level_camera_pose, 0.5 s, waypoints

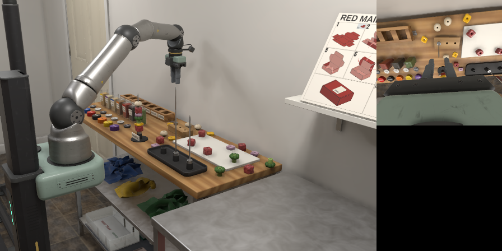R -59 401 1901, 0 100 0, 58 0 -82, 26. Base. Camera 1532, 0 31 95, 100 0 0
R485600725500600500558500418026 B500500500

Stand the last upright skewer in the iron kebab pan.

R485618726500600500558500419026
